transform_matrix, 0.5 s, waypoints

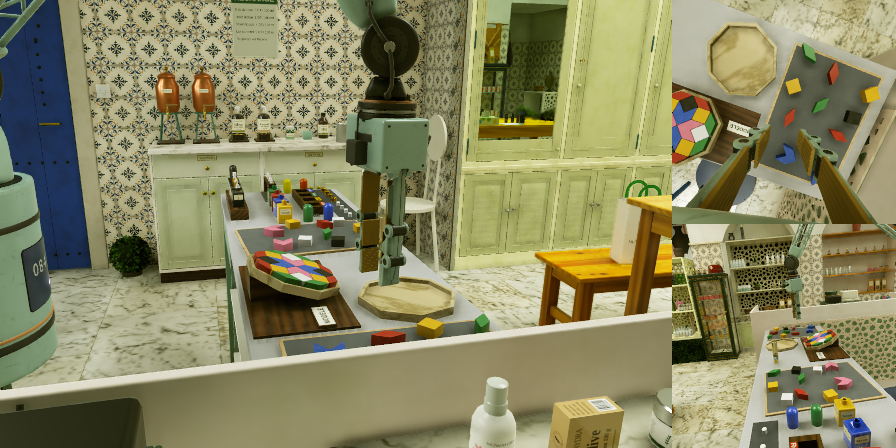R 719 -258 902, -2 1 -100, 21 -98 -1, 54. Camera 449 -1046 1204, 23 93 -27, 97 -24 1
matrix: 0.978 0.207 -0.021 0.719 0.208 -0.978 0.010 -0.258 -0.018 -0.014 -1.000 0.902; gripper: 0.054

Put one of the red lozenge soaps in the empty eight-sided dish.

matrix: 0.970 0.243 0.000 0.741 0.243 -0.970 -0.001 -0.268 0.000 0.001 -1.000 0.838; gripper: 0.039
